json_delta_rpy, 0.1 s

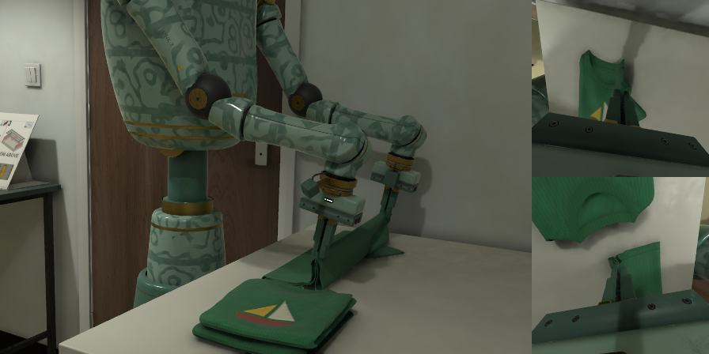R 419 -143 862, -21 0 -98, -98 0 21, 4. L 415 286 862, -21 0 -98, 98 1 -21, 4. Base. Camera 839 -1151 1165, -47 87 -15, 88 48 3

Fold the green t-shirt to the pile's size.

{"right": {"position": {"x": 4.3, "y": 0.0, "z": -2.0}, "rotation": {"roll": 0.0, "pitch": -0.3, "yaw": 0.2}, "grip": 0.05}, "left": {"position": {"x": 4.7, "y": 0.2, "z": -2.1}, "rotation": {"roll": -0.1, "pitch": -0.3, "yaw": 0.0}, "grip": 0.00}}
